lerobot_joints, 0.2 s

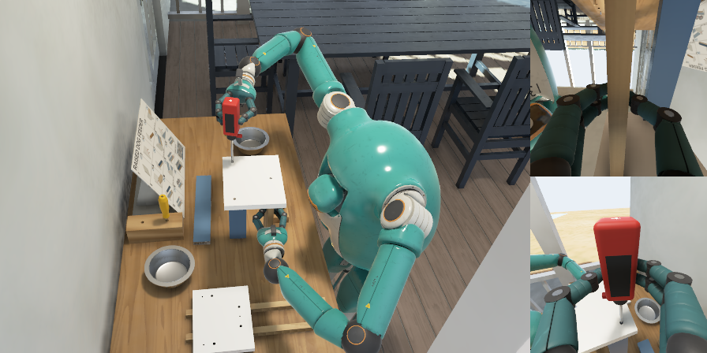R joints 103 110 -75 130 -6 23 -152, 403 -149 517, 44 88 -16, 89 -45 1, 35, tips 0 -26 144, 12 26 146, -12 26 146. L joints 53 56 -64 117 -19 32 -13, 312 -37 232, -19 -98 -2, 98 -19 3, 11, tips 0 14 145, 12 -14 146, -12 -13 146. Torso joints 475. Base. Camera 619 884 1283, -22 -70 -68, -96 27 4
{"right_j1.pos": 103.2, "right_j2.pos": 110.1, "right_j3.pos": -75.5, "right_j4.pos": 130.4, "right_j5.pos": -5.8, "right_j6.pos": 22.7, "right_j7.pos": -151.6, "right_grip.pos": 28, "right_thumb_x.pos": 0.0, "right_thumb_y.pos": -25.7, "right_thumb_z.pos": 144.2, "right_index_x.pos": 11.5, "right_index_y.pos": 26.5, "right_index_z.pos": 146.4, "right_middle_x.pos": -11.5, "right_middle_y.pos": 26.3, "right_middle_z.pos": 146.2, "left_j1.pos": 53.0, "left_j2.pos": 56.4, "left_j3.pos": -64.0, "left_j4.pos": 117.0, "left_j5.pos": -19.4, "left_j6.pos": 31.6, "left_j7.pos": -13.2, "left_grip.pos": 9, "left_thumb_x.pos": 0.0, "left_thumb_y.pos": 14.4, "left_thumb_z.pos": 145.0, "left_index_x.pos": 11.5, "left_index_y.pos": -14.2, "left_index_z.pos": 146.2, "left_middle_x.pos": -11.5, "left_middle_y.pos": -13.4, "left_middle_z.pos": 146.4, "t1.pos": 474.6, "forward.pos": 0.0, "left.pos": 0.0, "turn_left.pos": 0.0}

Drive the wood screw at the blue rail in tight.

{"right_j1.pos": 102.9, "right_j2.pos": 110.2, "right_j3.pos": -75.7, "right_j4.pos": 130.8, "right_j5.pos": -6.0, "right_j6.pos": 22.3, "right_j7.pos": -151.6, "right_grip.pos": 16, "right_thumb_x.pos": 0.0, "right_thumb_y.pos": 9.9, "right_thumb_z.pos": 126.0, "right_index_x.pos": 11.5, "right_index_y.pos": -4.7, "right_index_z.pos": 133.5, "right_middle_x.pos": -11.5, "right_middle_y.pos": -5.7, "right_middle_z.pos": 133.3, "left_j1.pos": 53.1, "left_j2.pos": 56.4, "left_j3.pos": -64.0, "left_j4.pos": 117.1, "left_j5.pos": -19.5, "left_j6.pos": 31.5, "left_j7.pos": -13.2, "left_grip.pos": 0, "left_thumb_x.pos": 0.0, "left_thumb_y.pos": -20.7, "left_thumb_z.pos": 122.9, "left_index_x.pos": 11.5, "left_index_y.pos": 16.2, "left_index_z.pos": 128.8, "left_middle_x.pos": -11.5, "left_middle_y.pos": 15.5, "left_middle_z.pos": 130.5, "t1.pos": 474.6, "forward.pos": -0.1, "left.pos": 0.0, "turn_left.pos": 0.0}
